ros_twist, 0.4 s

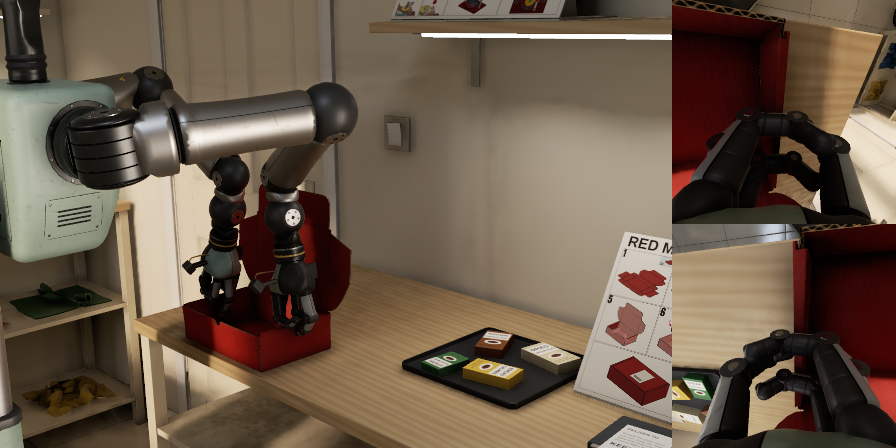R 472 -162 58, 0 -14 -99, -3 99 -14, 12, tips 0 3 131, 23 -20 101, 0 32 145, -23 -20 101. L 464 129 56, 0 32 -95, -1 95 32, 12, tips 0 0 132, 23 21 87, 0 -29 149, -23 25 89. Base. Camera -554 -1476 685, 63 74 -24, 75 -66 -3

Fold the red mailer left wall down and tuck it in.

right_twist: {linear: {x: 0.000, y: 0.001, z: 0.000}, angular: {x: 0.00, y: 0.00, z: 0.00}}
right_gripper: {position: 0.000}
right_thumb: {thumb_x: 0.000, thumb_y: -0.007, thumb_z: 0.015}
right_index: {index_x: 0.000, index_y: -0.019, index_z: -0.036}
right_middle: {middle_x: 0.000, middle_y: 0.000, middle_z: 0.000}
right_ring: {ring_x: 0.000, ring_y: -0.013, ring_z: -0.037}
left_twist: {linear: {x: 0.000, y: 0.000, z: -0.001}, angular: {x: 0.01, y: 0.00, z: 0.00}}
left_gripper: {position: 0.000}
left_thumb: {thumb_x: 0.000, thumb_y: 0.003, thumb_z: 0.017}
left_index: {index_x: 0.000, index_y: 0.000, index_z: 0.000}
left_middle: {middle_x: 0.000, middle_y: 0.000, middle_z: 0.000}
left_ring: {ring_x: 0.000, ring_y: 0.000, ring_z: 0.000}
cmd_vel: {linear: {x: 0.000, y: 0.000}, angular: {z: 0.000}}
